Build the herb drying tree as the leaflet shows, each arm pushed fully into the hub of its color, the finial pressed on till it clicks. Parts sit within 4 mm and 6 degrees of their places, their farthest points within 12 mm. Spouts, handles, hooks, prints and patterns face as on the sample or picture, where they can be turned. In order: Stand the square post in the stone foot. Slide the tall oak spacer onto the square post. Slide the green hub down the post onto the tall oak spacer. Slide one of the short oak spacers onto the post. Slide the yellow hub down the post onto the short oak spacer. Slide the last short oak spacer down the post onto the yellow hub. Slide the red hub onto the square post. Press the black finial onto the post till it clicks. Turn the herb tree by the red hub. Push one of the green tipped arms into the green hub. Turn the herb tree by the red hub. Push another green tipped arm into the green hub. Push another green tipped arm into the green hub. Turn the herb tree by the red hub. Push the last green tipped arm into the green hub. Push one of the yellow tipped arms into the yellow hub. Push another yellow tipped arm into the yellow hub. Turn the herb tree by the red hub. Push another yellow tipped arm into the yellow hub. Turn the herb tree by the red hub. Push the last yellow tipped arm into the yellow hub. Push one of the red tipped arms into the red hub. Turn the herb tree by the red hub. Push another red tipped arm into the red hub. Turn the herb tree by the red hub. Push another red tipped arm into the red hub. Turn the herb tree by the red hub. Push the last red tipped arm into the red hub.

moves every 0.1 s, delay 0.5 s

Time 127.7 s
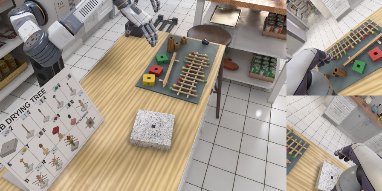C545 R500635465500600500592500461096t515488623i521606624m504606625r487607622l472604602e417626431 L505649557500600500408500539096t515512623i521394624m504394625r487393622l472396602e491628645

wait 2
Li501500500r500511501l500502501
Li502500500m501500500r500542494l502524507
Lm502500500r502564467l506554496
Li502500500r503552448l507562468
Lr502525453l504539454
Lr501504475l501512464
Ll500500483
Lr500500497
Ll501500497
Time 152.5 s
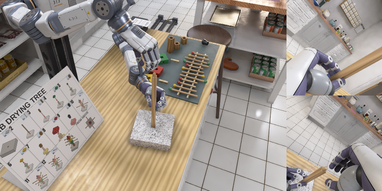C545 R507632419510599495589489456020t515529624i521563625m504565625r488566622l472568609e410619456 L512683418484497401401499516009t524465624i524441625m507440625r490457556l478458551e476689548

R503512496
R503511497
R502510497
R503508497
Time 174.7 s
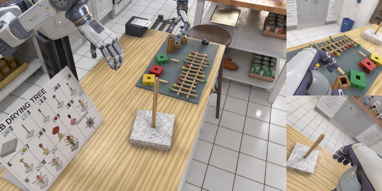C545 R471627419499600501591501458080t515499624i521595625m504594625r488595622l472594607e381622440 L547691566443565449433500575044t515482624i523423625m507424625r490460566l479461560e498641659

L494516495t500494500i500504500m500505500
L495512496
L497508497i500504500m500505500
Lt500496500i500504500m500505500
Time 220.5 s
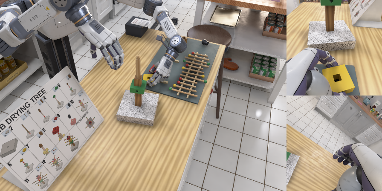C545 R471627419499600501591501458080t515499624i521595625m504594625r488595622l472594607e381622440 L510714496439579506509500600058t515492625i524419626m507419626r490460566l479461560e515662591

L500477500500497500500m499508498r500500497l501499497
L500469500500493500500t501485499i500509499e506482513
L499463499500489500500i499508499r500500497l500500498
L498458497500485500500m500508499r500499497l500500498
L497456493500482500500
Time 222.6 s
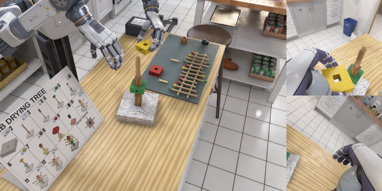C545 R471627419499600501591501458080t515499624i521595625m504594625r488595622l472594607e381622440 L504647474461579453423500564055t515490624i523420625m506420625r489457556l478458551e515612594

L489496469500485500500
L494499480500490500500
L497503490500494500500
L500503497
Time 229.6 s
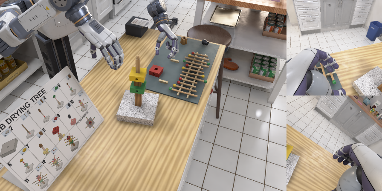C545 R471627419499600501591501458080t515499624i521595625m504594625r488595622l472594607e381622440 L529676496469576444412499547041t515482624i524426625m506425625r490460566l479461559e517621616

L525516551499510500500
L522513553499510500500
L520511555499510501500
L520510555499510501500
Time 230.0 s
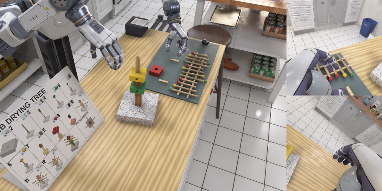C545 R471627419499600501591501458080t515499624i521595625m504594625r488595622l472594607e381622440 L543684514461575447419499558045t515483625i524423625m506423625r490460566l478461560e515630630

L520510555499510500500
L520510555499510500500
L519510555499510500500e498502505
L520511556499510501500
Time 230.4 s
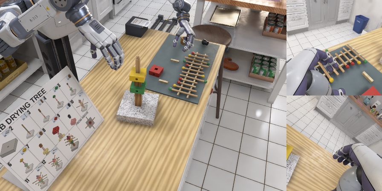C545 R471627419499600501591501458080t515499624i521595625m504594625r488595622l472594607e381622440 L552690535454574452427499568044t515483625i524423625m506424625r490460566l478461560e510639641

L520510555499510500500
L519511554500510501500
L517512550500509501500e506516485
L514513542500508501500e507518481
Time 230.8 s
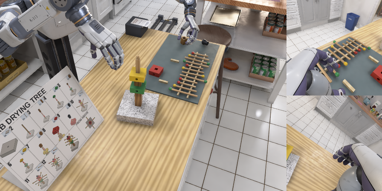C545 R471627419499600501591501458080t515499624i521595625m504594625r488595622l472594607e381622440 L559693557447573457436499577044t515483625i524423625m506424625r490460566l478461560e508642646

L509514532500506500500e508518482
L504511518500504500500e505512487
L501509509e502509493
hold
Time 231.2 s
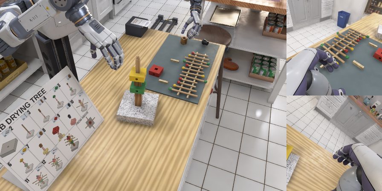C545 R471627419499600501591501458080t515499624i521595625m504594625r488595622l472594607e381622440 L567697578442572463447500585044t515483625i524423625m506424625r490460566l478461560e509645642

hold
hold
L499503499
L498505499
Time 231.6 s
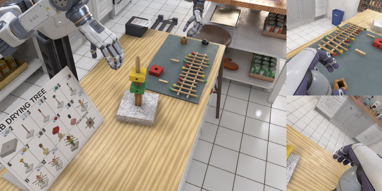C545 R471627419499600501591501458080t515499624i521595625m504594625r488595622l472594607e381622440 L569702587439572466452500588044t515483625i524423625m506424625r490460566l478461560e511651637

L497509499
L496512498
L494516497e496510504
L494518496e494512504
L495517497500499500500e496511503
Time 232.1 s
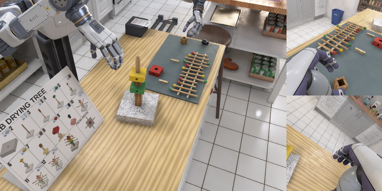C545 R471627419499600501591501458080t515499624i521595625m504594625r488595622l472594607e381622440 L569703587439572467452500588044t515483625i524423625m506424625r490460566l478461560e511651637

L495514497t500494500i500505500m500505500e498507502
L496510498e498505502
L498506499t500494500i500505500m500505500e498504501
Lt500495500i500505500m500505500e499503500
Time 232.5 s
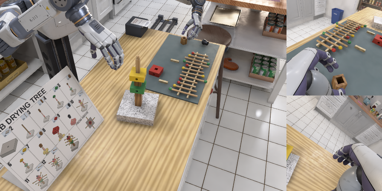C545 R471627419499600501591501458080t515499624i521595625m504594625r488595622l472594607e381622440 L567708586439572467452500588044t515483625i524423625m506424625r490460566l478461560e510655638

Lt500495500i500505500m500505500
Lt500495500i500505500m500505500
Lt500495500i500505500m500505500
Lt500499499i500501500m500501500
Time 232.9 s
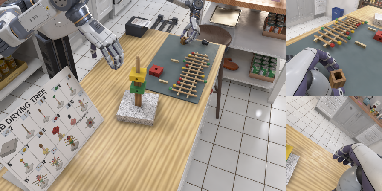C545 R471627419499600501591501458080t515499624i521595625m504594625r488595622l472594607e381622440 L565713586439572466451500587035t515478625i524428625m506428625r490460566l478461560e509657639

L500499500t500493498i499502499m500502499r500500499l500500499
L500497500t500488497i499504499m500504498r500500497l501500497
L499491499t501485496i499506498m499506497
L499485498r500500497l501499497
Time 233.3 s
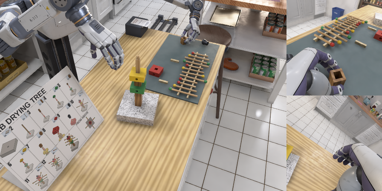C545 R471627419499600501591501458080t515499624i521595625m504594625r488595622l472594607e381622440 L565713586440572466451500587026t515474625i524433625m506433625r490460566l478461560e509657639

L497480492500499500500m500507498r500500497l501499497
L495476484500497500500i499507499
L491474472500495500500r500500497l500500498
L488473462500493500500r500499497l500500498
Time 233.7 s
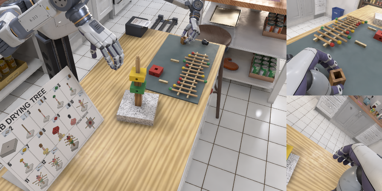C545 R472627419499600501591501458080t515499624i521595625m504594625r488595622l472594607e381622440 L565713585439572466451500587025t515473624i524433625m507433625r490460564l479461558e509657639

L485474453500492500500
L484474449500492500500r500499498l500499498
L483474448500491500500
L483474448499491500500r500499498
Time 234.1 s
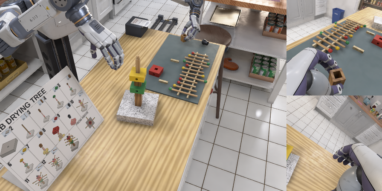C545 R472627419499600501591501458080t515499624i521595625m504594625r488595622l472594607e381622440 L564705581440572465449500586024t515472624i523433625m507433625r490460561l479460555e507652645

L483474448499491500500
L483474447500491500500r500499499l500499499e507495490
L483474447500491500500e509495486
L483474447500491500500r499499499e511494482
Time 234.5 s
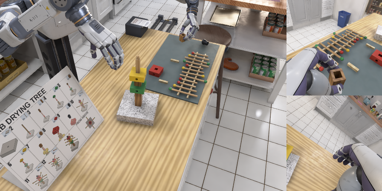C545 R471627419499600501591501458080t515499624i521595625m504594625r488595622l472594607e381622440 L558694562444572459441499580024t515472624i523433626m507433625r490459558l479460553e505648648

L482474446499491500500
L482474447500490500500
L481474449500490500500
L479474450500491500500
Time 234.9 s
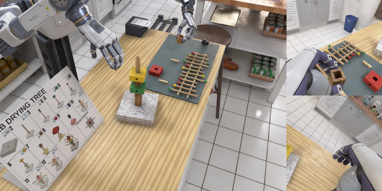C545 R471627419499600501591501458080t515499624i521595625m504594625r488595622l472594607e381622440 L551684542450572453431500573024t515472624i523433626m507433625r490458557l478459552e508647645

L474474451500491500500
L471474453500491501500e511490468
L468473454499490500500e510489465
L467474455500490500500e510487459
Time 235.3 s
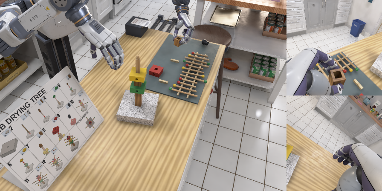C545 R471627419499600501591501458080t515499624i521595625m504594625r488595622l472594607e381622440 L545674520456573447423500564024t515472624i523433626m507433625r490458556l478458551e513645635

L466474455500491500500
L467475455500491500500
L467473454499491500500
L466474455500491500500
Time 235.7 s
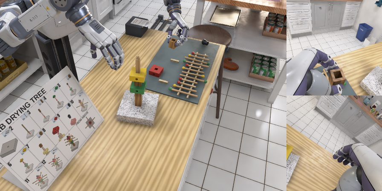C545 R472627419499600501591501458080t515499624i521595625m504594625r488595622l472594607e381622440 L534664501463572442416500554024t515472624i523433626m507433625r489458556l478458551e517641622

L467474455500491500500e495481444
L466474454500491500500e490477441
L467475455500491500500e485478441
L467477457500491500500t502488497i500507498m499507497r500499500e481480444
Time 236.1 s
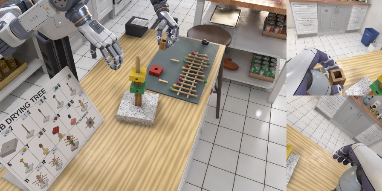C545 R472627419499600501591501458080t515499624i521595625m504594625r488595622l472594607e381622440 L521653483471572438410500543024t515472624i523433626m507433625r489458556l478458551e519637603

L472481463500492500500e480482452
L477487470500494500500e482486463
L485495480500496500500
L492500489499498500500
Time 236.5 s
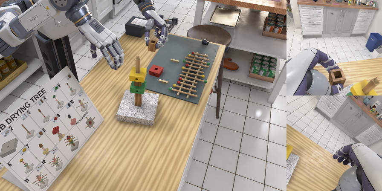C545 R471627419499600501591501458080t515499624i521595625m504594625r488595622l472594607e381622440 L508643465478572434405500532024t515472624i523433626m507433625r489458556l478458551e516629580

L498502496
L500502499
L500501500500500500500
hold
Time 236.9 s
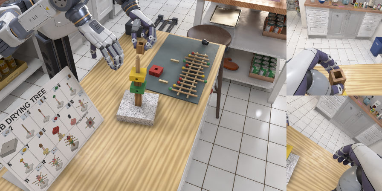C545 R471627419499600501591501458080t515499624i521595625m504594625r488595622l472594607e381622440 L498636451485572433403500522024t516473624i524434625m506434625r490457556l478458551e509623564

hold
L500501500
L500503500
L500506501499500499500
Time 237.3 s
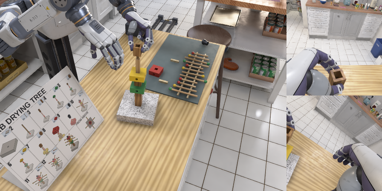C545 R472627419499600501591501458080t515499624i521595625m504594625r488595622l472594607e381622440 L497637449486572432402500521024t516473624i524434625m506434625r490457556l478458551e508623562

L500507501
L500507500499499499500
L500505500
L499506500
L500506500
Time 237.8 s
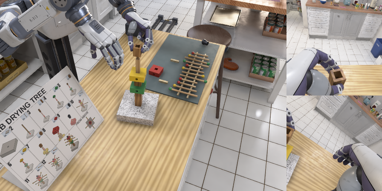C545 R471627419499600501591501458080t515499624i521595625m504594625r488595622l472594607e381622440 L497637449486572432402501521024t516473624i524434625m506434625r490457556l478458551e508624562

L500506500
L500506500t500487497m500506498
L500506500
L500507500
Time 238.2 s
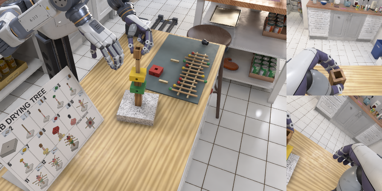C545 R471627419499600501591501458080t515499624i521595625m504594625r488595622l472594607e381622440 L497640449487571431402502520024t516473624i524434625m506434625r490457556l478458551e509625563

L500505500
hold
hold
hold
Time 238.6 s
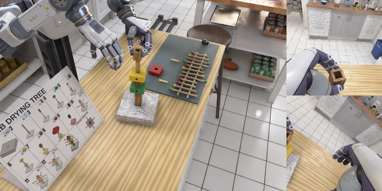C545 R471627419499600501591501458080t515499624i521595625m504594625r488595622l472594607e381622440 L497642449487571431402502520024t515473624i524434625m506434625r490457556l478458551e509627563

L500503500
L500507500
L500514501
L500520501e502509502
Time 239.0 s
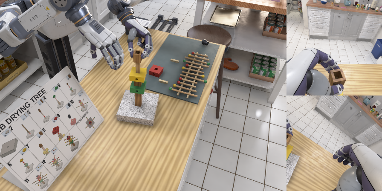C545 R471627419499600501591501458080t515499624i521595625m504594625r488595622l472594607e381622440 L497644449487571431402502520024t515473624i524434625m507434625r490457556l478458551e509628563

L500524501e503511504
L500524501e502511502
L500521501e502509503
L500517501
L500510500
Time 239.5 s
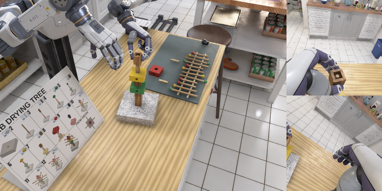C545 R471627419499600501591501458080t515499624i521595625m504594625r488595622l472594607e381622440 L497648449487571431402502520024t515473624i524434625m507434625r490457556l478458551e509629563

L500504500
L500502500
hold
hold
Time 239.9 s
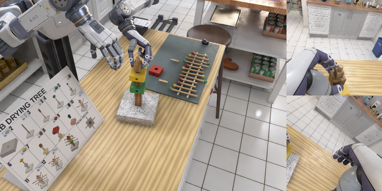C545 R471627419499600501591501458080t515499624i521595625m504594625r488595622l472594607e381622440 L497657449487571431402502520024t515473624i524434625m507434625r490457556l478458551e510634564

Lt501490498i499505499m499504499
Lt500497500i500502500m500502500
Lt500501500i500499500m500499500
Lt500503500i500497500m500497500
Lt500505500i500495500m500495500
Lt499509500i500491500m500491500r500502503l501502502
Lt499507500i500494500m500494500r500503504l501503503
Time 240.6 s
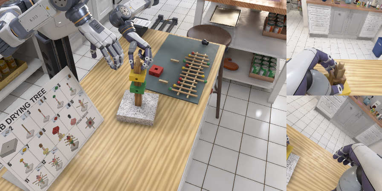C545 R471627419499600501591501458080t515499624i521595625m504594625r488595622l472594607e381622440 L497658450487571431402502520025t516474625i524433626m506433625r490457556l478458551e510635564

Lt499504500r500502506l501502505
hold
Li499500500r500500503l500500503
Lr500500502
Lr500500502l500500502
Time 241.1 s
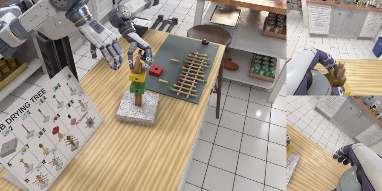C545 R471627419499600501591501458080t515499624i521595625m504594625r488595622l472594607e381622440 L497659449487571431402502520041t515482625i524425626m507425625r490459559l479460553e510635564

Lr500500502
L500499501r500500502l501500502
L500498502r500500502
L501495505
L502491509
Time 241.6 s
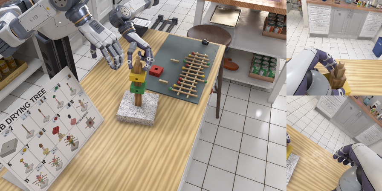C545 R471627419499600501591501458080t515499624i521595625m504594625r488595622l472594607e381622440 L497659449487571431402502520043t515483625i523425626m506425625r490460564l478461558e510635564

L503487515
L505486522500501500500t500505500i500495500m500494500
L508494528500502500500t500516500i500483500m500483500
L511504533501503500500i500484500e513502535
L514518537502504500500e513506541
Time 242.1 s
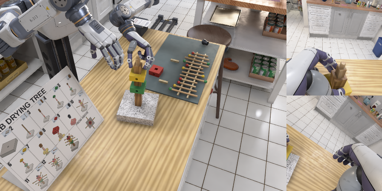C545 R471627419499600501591501458080t515499624i521595625m504594625r488595622l472594607e381622440 L497657451487571431402502520043t515483625i523425626m506425625r490460566l479461559e511634565

L515527540502504500500
L516535542503505500500
L516536542503505500500
L517537543503506500500e504514553
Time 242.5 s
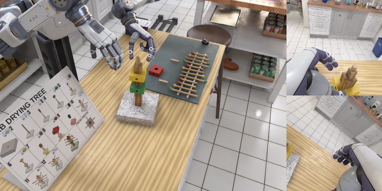C545 R471627419499600501591501458080t515499624i521595625m504594625r488595622l472594607e381622440 L500654461486571431402502522068t515495625i524411626m507411626r490460566l479461559e515634575

L517536543502506499500e500511551
L517535542502505499500
L516537542503505500500
L517537542503505500500
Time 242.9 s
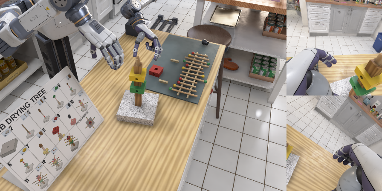C545 R472627419499600501591501458080t515499624i521595625m504594625r488595622l472594607e381622440 L506666478482574435404502528075t515499625i523408626m507408625r490460566l479461559e519639594

L517537542503505500500
L516536541502505500500
L515535539502505500500
L512532531502504499500e490501528
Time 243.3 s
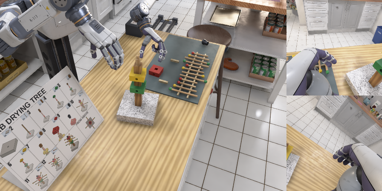C545 R471627419499600501591501458080t515499624i521595625m504594625r488595622l472594607e381622440 L512681495478576439406501535076t515499625i523408626m507408625r490460566l479461559e518644614

L509527522502503499500e493500518
L505520512501502500500e496502509
L502513505e499501502
L500506501e500501500
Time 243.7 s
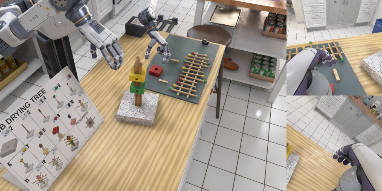C545 R471627419499600501591501458080t515499624i521595625m504594625r488595622l472594607e381622440 L519695511474578443409500542076t515499625i523408626m506408625r490460566l479461559e514647631

L500501500
hold
hold
hold
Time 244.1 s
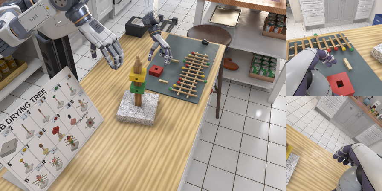C545 R471627419499600501591501458080t515499624i521595625m504594625r488595622l472594607e381622440 L521704518472579445411500545076t515499625i523408626m506408625r490460566l479461559e512647636

L500503499
L499506497
L498512496
L498516495
L498518495
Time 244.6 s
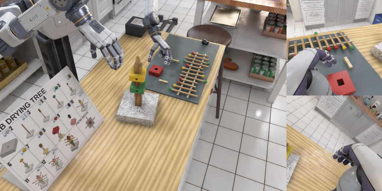C545 R471627419499600501591501458080t515499624i521595625m504594625r488595622l472594607e381622440 L521705518473579445410500544076t515499625i523408626m506408625r490460566l479461559e512648636

L498517495t500497500i500504500m500505500
L498513496
L499509497m500505500
Lt500497500i500504500m500505500
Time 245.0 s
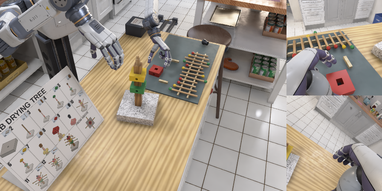C545 R471627419499600501591501458080t515499624i521595625m504594625r488595622l472594607e381622440 L521708517473579445410500545076t515499625i523408626m506408625r490460566l479461559e512650634

Lt500497500i500504500m500505500
L499500500i500504500m500505500
Lt500497500i500504500m500505500
Lt500497500i500504500m500505500
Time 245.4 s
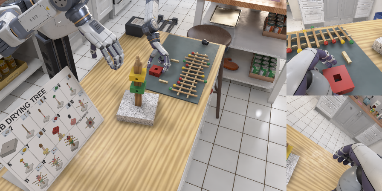C545 R471627419499600501591501458080t515499624i521595625m504594625r488595622l472594607e381622440 L520714515473579445410500545069t515496625i523411626m506412625r490460566l479461559e513653632

Lt500497500i500504500m500505500
Lt500501500i500505500m500501500
Li500505500
Li500505500m500499500
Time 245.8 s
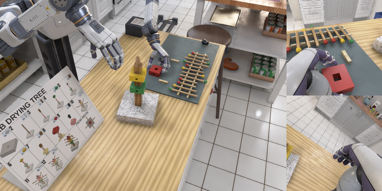C545 R471627419499600501591501458080t515499624i521595625m504594625r488595622l472594607e381622440 L520714515473579445410500544062t515494625i523416626m506417625r490460566l479461559e513653632

Lt500496500i500501500m500502500
Lt501489500i500502500m500505499r500500498l500499498
Lt501484499i500505499m500508498r500500497l501500497
L501499500t501485499
